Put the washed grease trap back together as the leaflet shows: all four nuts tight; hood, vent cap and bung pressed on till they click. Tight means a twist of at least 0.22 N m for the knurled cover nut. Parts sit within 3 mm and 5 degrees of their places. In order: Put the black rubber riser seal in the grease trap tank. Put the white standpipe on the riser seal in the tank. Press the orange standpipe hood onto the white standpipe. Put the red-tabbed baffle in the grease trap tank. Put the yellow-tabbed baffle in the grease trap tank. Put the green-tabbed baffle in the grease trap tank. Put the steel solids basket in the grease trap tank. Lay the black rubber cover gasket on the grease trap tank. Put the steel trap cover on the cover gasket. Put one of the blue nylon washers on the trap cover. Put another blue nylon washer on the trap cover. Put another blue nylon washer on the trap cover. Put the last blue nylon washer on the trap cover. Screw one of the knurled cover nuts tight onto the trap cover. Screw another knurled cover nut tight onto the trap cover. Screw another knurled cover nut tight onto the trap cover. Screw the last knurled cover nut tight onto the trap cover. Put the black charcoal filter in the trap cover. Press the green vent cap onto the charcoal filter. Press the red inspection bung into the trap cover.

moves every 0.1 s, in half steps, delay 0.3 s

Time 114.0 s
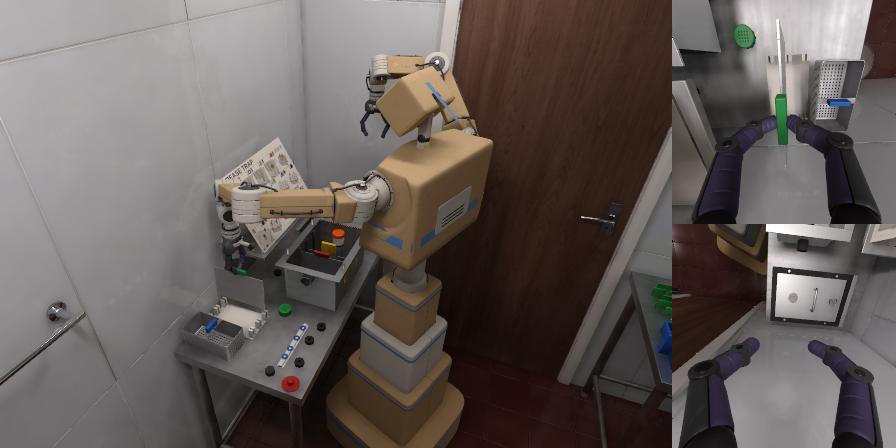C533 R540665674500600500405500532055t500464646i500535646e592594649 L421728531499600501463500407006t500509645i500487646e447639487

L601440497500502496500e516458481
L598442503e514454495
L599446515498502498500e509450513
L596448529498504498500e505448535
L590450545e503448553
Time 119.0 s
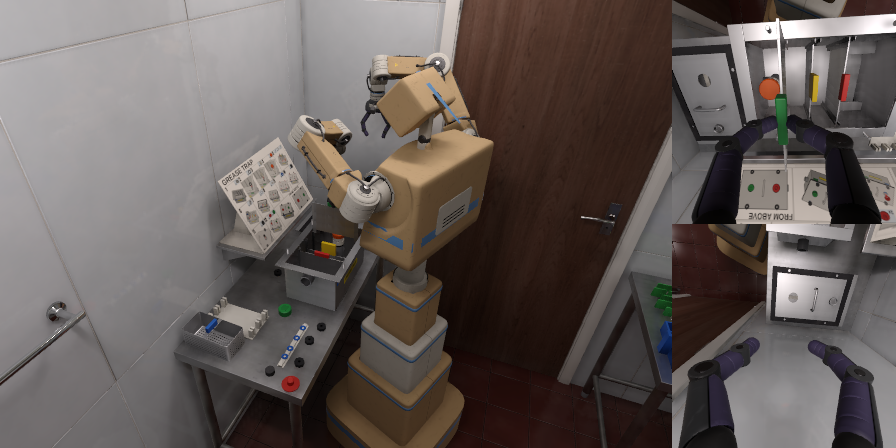C533 R540666675500600500405500532055t500464646i500535646e591594649 L499712609502600503463504407006t500509645i500487646e478622559

hold
hold
L499496494
L497498492
hold
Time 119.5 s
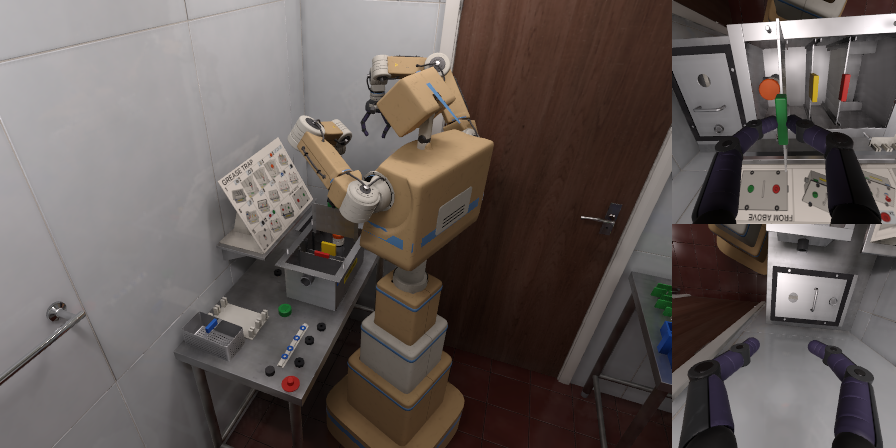C533 R540666675500600500405500532055t500464646i500535646e591594649 L499712609502600503463504407006t500509645i500487646e478622559

L500496496
hold
L500498496
L500516496
L500540496
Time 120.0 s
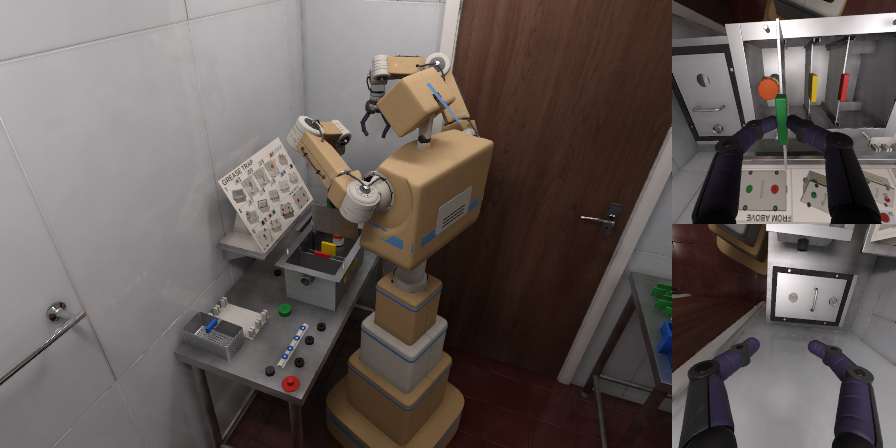C533 R540666675500600500405500532055t500464646i500535646e591594649 L498712609502600503463504407006t500509645i500487646e478622559

L500566496
L500588496
L500592496e502560518
L500592496
L500576496
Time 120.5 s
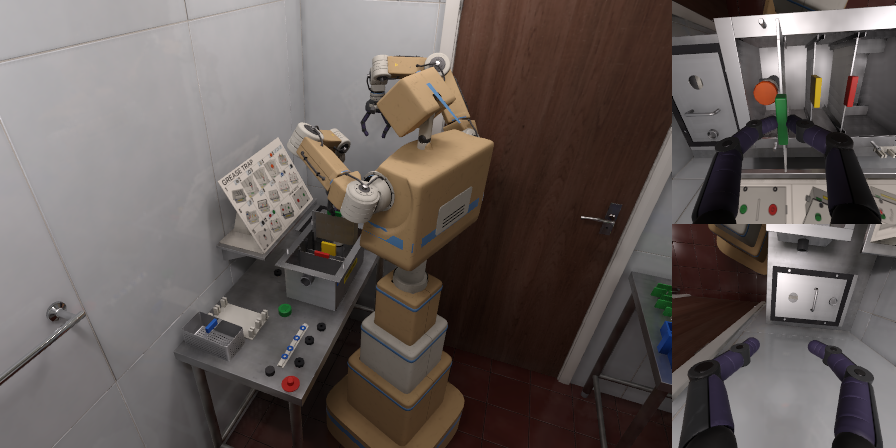C533 R540666675500600500405500532055t500464646i500535646e591594649 L498725609502600503463503407006t500509645i500487646e477631562

L500558496
L500538496
L500526496
L500518496t500482491i500530484
L500516496
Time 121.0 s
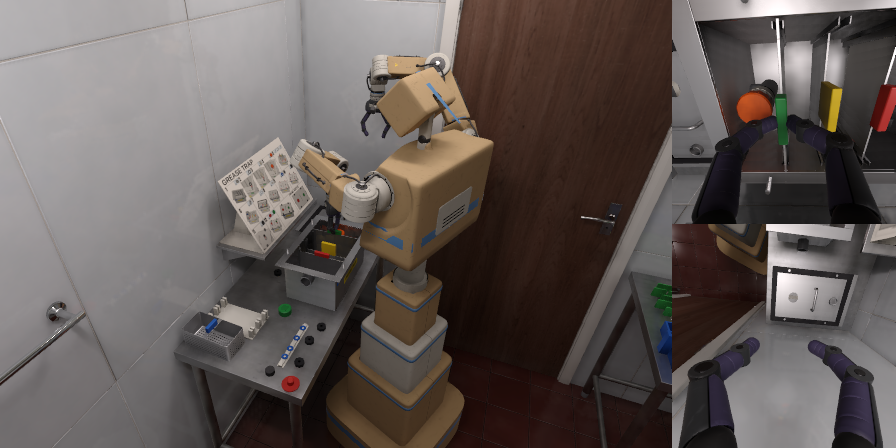C533 R540666675500600500405500532055t500464646i500535646e592594649 L498744608502600503463503407006t500509645i500487646e478644565

L500510496
L500502496
hold
hold
Lt500489495i500517492
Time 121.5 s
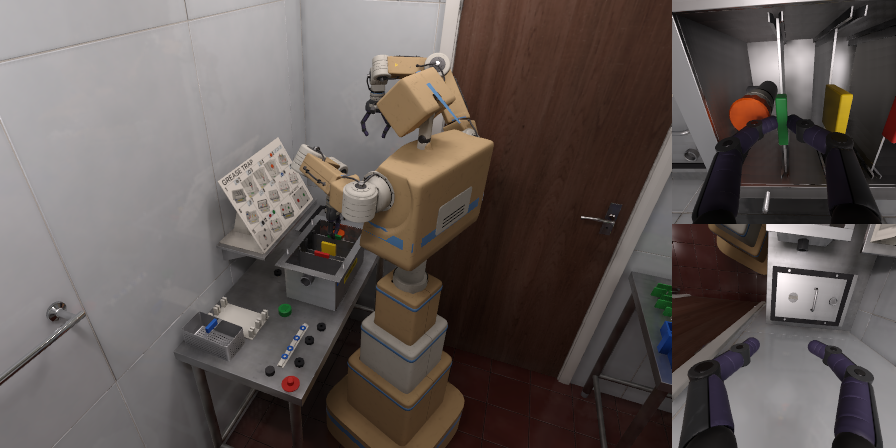C533 R540666675500600500405500532055t500464646i500535646e591594649 L498748609501600503463504407006t500510645i500487645e479647565

Lt500499500i500502500
L500496496t500502500i500498500
L500492496t500504500i500496500
L500472496t500511500i500492500
L497448492500502500500t500511500i500491500
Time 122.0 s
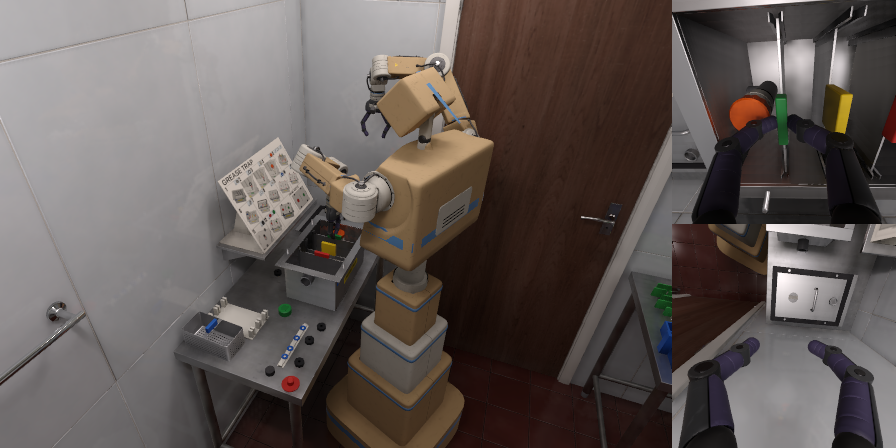C533 R540666675500600500405500532055t500464646i500535646e591594649 L498748608502600503463504407009t500511646i500486646e479647565

L479434472500514500500t500508500i500494500e472444475
L458432450500528500500i500498500e456434458
L442438432500536500500
L437450424498538502500
L435458420498538502500
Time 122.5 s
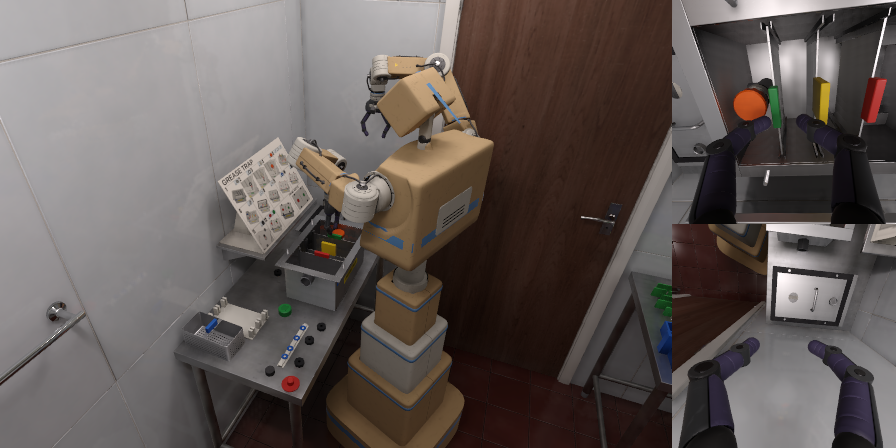C533 R540666675500600500405500532055t500464646i500535646e591594649 L494736604502600504454504412029t500522646i500477646e473636559

L433462419498538502500
L431466419498536500500e457462420
L431470419498534500500
L429474419498534500500e458488412
L429482423500534502500e458510410
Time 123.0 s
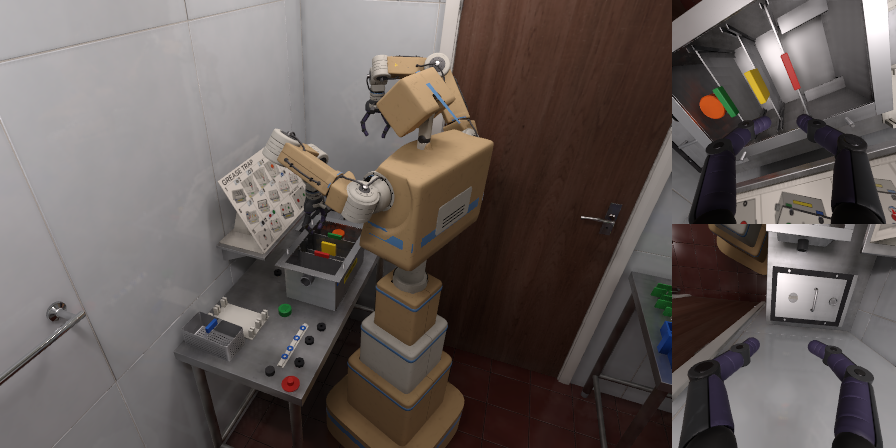C533 R540666675500600500405500532055t500464646i500535646e591594649 L477726584501600503427503432028t500523646i500478646e459624540

L425488423500532502500e464516410
L425492423498532502500e472520415
L423496423498530502500e478524418
L425504425498530502500e483530424
L426510427498528502500e488530431
